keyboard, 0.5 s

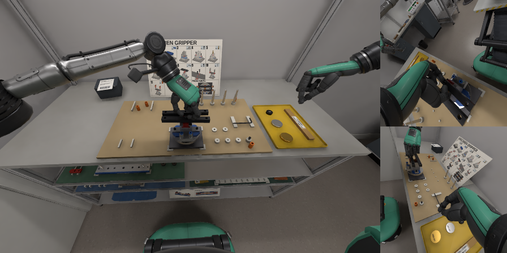R 376 254 349, -23 94 -25, -74 0 67, 0, tips 9 47 123, 22 46 123, 6 45 65, -10 42 57, -22 41 52. L -12 306 318, -2 100 1, -90 -2 43, 6, tips 18 -32 106, 18 -61 108, 7 -45 64, -10 -43 56, -22 -42 50. Base. Head -3 40. Camera 458, 1 74 67, 100 -1 0

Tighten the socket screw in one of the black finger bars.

R> middle 0 0 3 ring 0 -1 3 little 0 -1 2 L> q13 x1 thumb 0 -1 0 middle 0 1 7 ring 0 3 8 little 1 2 7
